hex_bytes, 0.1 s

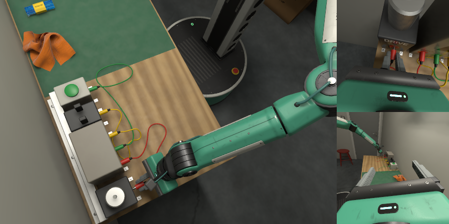R -208 487 924, 10 8 -99, -92 -38 -12, 110. L 11 853 34, -53 80 -28, -46 0 89, 15. Base. Camera 1706, 10 95 30, 99 -11 0

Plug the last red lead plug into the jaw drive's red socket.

800800800800800800000826801827800800800FFF800800800
